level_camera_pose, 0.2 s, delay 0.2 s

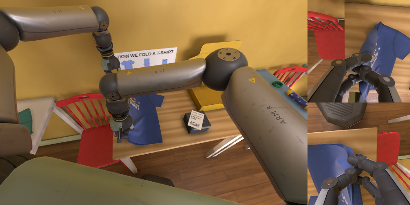R -145 539 238, -10 99 -2, -98 -11 -19, 0, tips 0 -2 142, 23 -12 139, 0 13 150, -23 -6 143. L -220 458 529, 1 100 0, 98 0 18, 0, tips 0 -1 141, 23 14 139, 0 -15 150, -23 7 141. Base. Head 11 52. Camera 684, 0 79 62, 100 0 0
R464635310490599498402489481000t500500500i500500500m500500500r500500500 L445615382501600500598500518000t500500500i500500500m500500500r500500500 B500500500 E500500

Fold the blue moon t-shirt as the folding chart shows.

R463631309488599498402488481000t500521485m500472487r500493496 L444610382501600502598499518000t500481487m500529487r500503498 E499500
